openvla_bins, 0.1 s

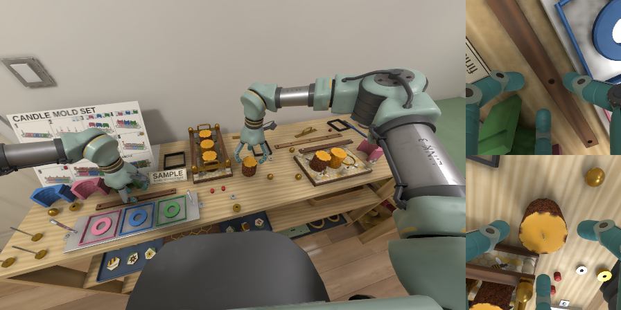R 69 3 624, 0 70 71, -4 71 -70, 77, tips 0 -47 146, 40 23 146, -40 23 146. L -368 141 586, 0 71 71, 25 69 -68, 46, tips 0 31 147, 27 -15 146, -26 -15 147. Base. Head -4 45. Camera 549, 0 -70 -71

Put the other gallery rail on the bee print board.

129 132 132 128 128 128 140 128 128 128 128 128 128 128 128 128 129 130 130 128 128 128 82 128 128 128 128 128 128 128 128 128 128 128 128 128 128
